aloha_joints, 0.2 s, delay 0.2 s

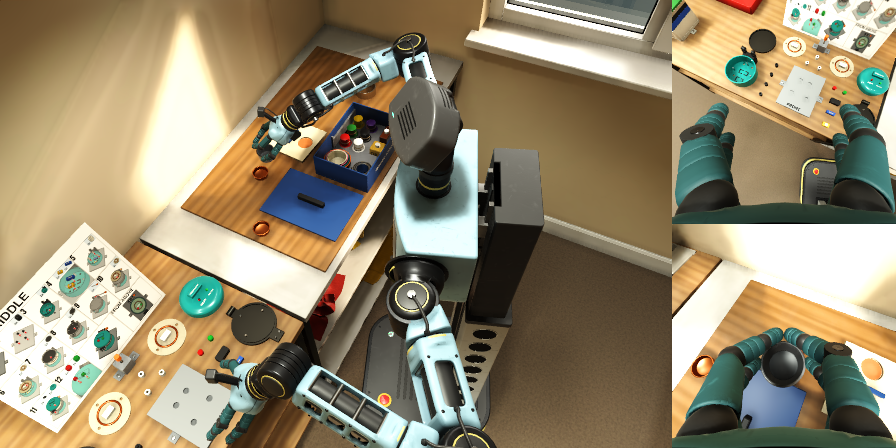R joints 65 84 -78 118 -130 43 -44, 543 -350 172, 71 5 -70, 8 -100 0, 0, tips 19 -8 131, 19 8 131, -19 31 131, -19 -34 131. L joints 84 115 -67 136 -94 67 -60, 403 417 312, 61 5 -79, 9 -100 0, 112, tips 19 66 131, 19 -66 131, -19 -66 131, -19 66 131. Torso joints 717. Base. Camera 82 680 1316, 14 -56 -82, -99 -15 -7
[1.464, 2.002, -1.171, 2.370, -1.636, 1.162, -1.044, 1.00, 0.019, 0.066, 0.131, 0.019, -0.066, 0.131, -0.019, -0.066, 0.131, -0.019, 0.066, 0.131, 1.134, 1.471, -1.369, 2.057, -2.270, 0.742, -0.764, 0.00, 0.019, -0.008, 0.131, 0.019, 0.008, 0.131, -0.019, 0.031, 0.131, -0.019, -0.034, 0.131, 0.717, 0.000, 0.000, 0.000]

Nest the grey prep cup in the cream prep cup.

[1.462, 2.000, -1.173, 2.370, -1.641, 1.161, -1.041, 1.00, 0.019, 0.066, 0.131, 0.019, -0.066, 0.131, -0.019, -0.066, 0.131, -0.019, 0.066, 0.131, 1.091, 1.939, -1.476, 2.256, -1.841, 0.415, -1.341, 0.00, 0.019, -0.008, 0.132, 0.019, 0.008, 0.132, -0.019, 0.026, 0.131, -0.019, -0.028, 0.130, 0.718, 0.000, 0.000, 0.000]
